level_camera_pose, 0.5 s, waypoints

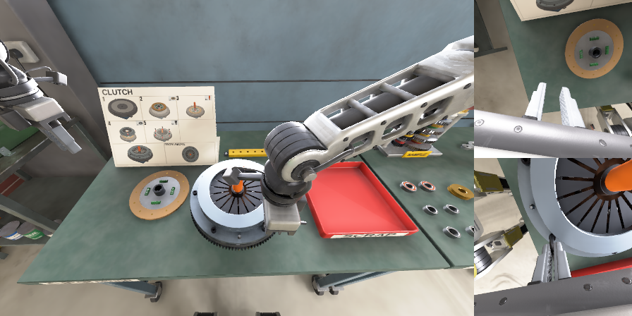R 72 348 149, 0 100 0, 4 0 100, 5. L -419 258 299, 1 100 -1, 94 -1 -34, 24. Base. Head 0 45. Camera 490, 0 71 71, 100 0 0
R518587287500600500504500600005 L395564325501600499594499466024 B500500500 E500500

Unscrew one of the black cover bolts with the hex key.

R518588288500600500493500600000
